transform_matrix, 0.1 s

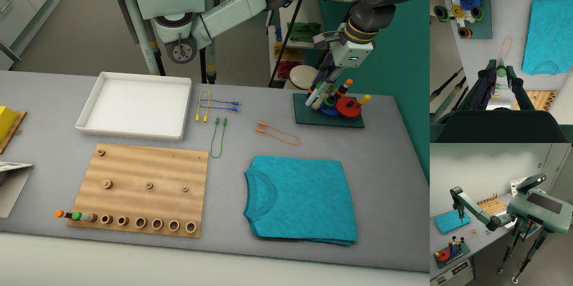R 561 371 293, 0 -1 -100, 96 -30 0, 19. Base. Camera 884 -15 720, -43 10 -90, 22 98 0
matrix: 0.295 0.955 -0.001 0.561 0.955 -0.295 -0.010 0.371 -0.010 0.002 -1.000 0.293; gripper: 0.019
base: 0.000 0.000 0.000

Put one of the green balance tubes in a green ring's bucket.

matrix: 0.294 0.956 0.000 0.544 0.956 -0.294 0.001 0.440 0.001 0.000 -1.000 0.293; gripper: 0.016
